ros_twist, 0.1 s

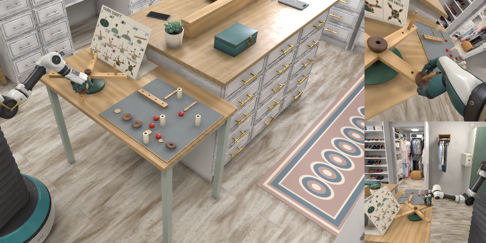R 487 -362 886, 1 0 -100, 51 -86 1, 45, tips 16 16 124, 24 76 126, 6 76 125, -10 43 56, -22 42 51. Base. Camera -625 -1480 2088, 65 32 -69, 46 -89 2

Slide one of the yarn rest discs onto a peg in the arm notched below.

twist: {linear: {x: 0.001, y: 0.000, z: 0.004}, angular: {x: 0.00, y: 0.00, z: 0.00}}
gripper: {position: 0.047}
thumb: {thumb_x: 0.000, thumb_y: -0.072, thumb_z: 0.005}
index: {index_x: 0.001, index_y: 0.046, index_z: 0.000}
middle: {middle_x: 0.000, middle_y: 0.046, middle_z: 0.005}
ring: {ring_x: 0.000, ring_y: 0.000, ring_z: 0.000}
little: {little_x: 0.000, little_y: 0.000, little_z: 0.000}
cmd_vel: {linear: {x: 0.000, y: 0.000}, angular: {z: 0.00}}
